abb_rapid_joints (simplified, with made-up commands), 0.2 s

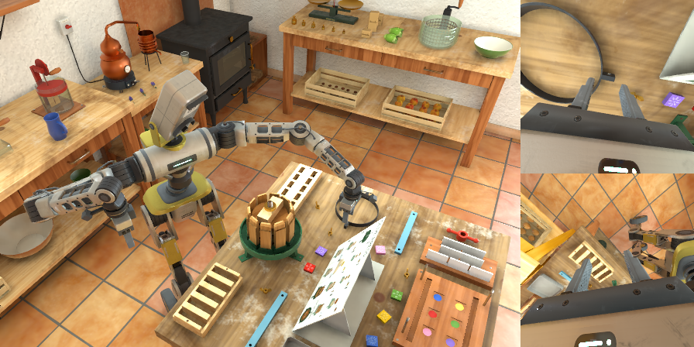R joints 126 66 -92 112 -63 112 141, 340 -292 352, 0 0 -100, -100 0 0, 58. L joints 94 61 -119 54 108 -71 14, 473 545 65, 0 0 -100, 42 -91 0, 46. Torso joints 408. Base. Camera 1293 -350 1358, -64 38 -67, 53 85 -3
T_ROB_R: MoveAbsJ [126.4,66.3,-92.4,112.5,-63.2,112.1,141.3], v10, fine, tool0;
T_ROB_R: g_MoveTo 58.3;
T_ROB_L: MoveAbsJ [94.1,61.3,-119.4,54.0,107.7,-70.7,13.6], v10, fine, tool0;
T_ROB_L: g_MoveTo 46.0;
Set_torso [408.1];
Set_base [0.0,0.0,0.0];

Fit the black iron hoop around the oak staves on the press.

T_ROB_L: MoveAbsJ [93.2,61.0,-119.3,53.5,107.9,-69.9,13.5], v30, fine, tool0;
